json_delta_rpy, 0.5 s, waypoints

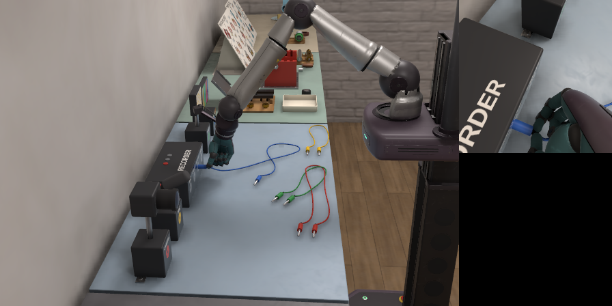R 638 22 39, 34 43 -84, -2 -89 -46, 0, tips 16 38 105, 19 53 107, 7 45 63, -10 42 56, -22 42 51. Base. Camera 358 1635 864, 12 -90 -42, -99 -11 -4

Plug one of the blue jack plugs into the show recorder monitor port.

{"arm": {"position": {"x": -9.3, "y": -3.9, "z": 10.1}, "rotation": {"roll": 0.2, "pitch": -0.4, "yaw": 0.8}, "grip": 0.14, "thumb": {"thumb_x": 1.6, "thumb_y": -11.1, "thumb_z": 1.2}, "index": {"index_x": -1.8, "index_y": 14.1, "index_z": 1.1}, "middle": {"middle_x": 0.0, "middle_y": -1.2, "middle_z": 11.0}, "ring": {"ring_x": 0.0, "ring_y": -2.0, "ring_z": 8.0}, "little": {"little_x": 0.4, "little_y": -2.5, "little_z": 6.5}}, "base": {"forward": 1.0, "left": 0.0, "turn_left": 0.0}}
